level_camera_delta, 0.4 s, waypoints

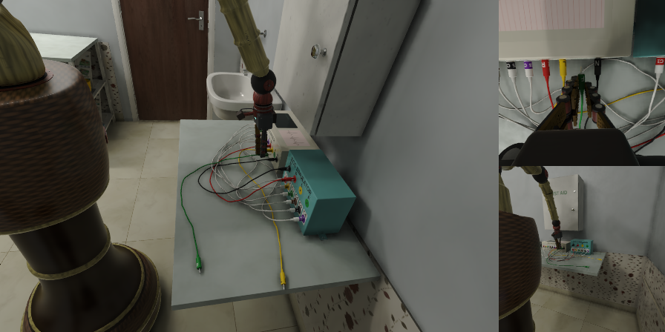R 111 536 818, 13 99 3, 21 0 -98, 10. Base. Camera 604, 7 60 80, 99 -11 0

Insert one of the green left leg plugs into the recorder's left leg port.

R502503500500500499490 B500500500
